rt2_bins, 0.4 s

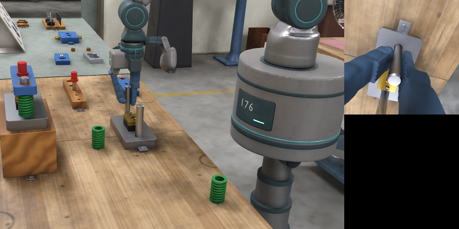R 467 -204 83, 0 0 -100, -95 30 0, 15. Base. Camera 1160 839 561, -59 -72 -38, -79 61 7

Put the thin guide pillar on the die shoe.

0 128 128 121 128 128 128 255 128 128 128
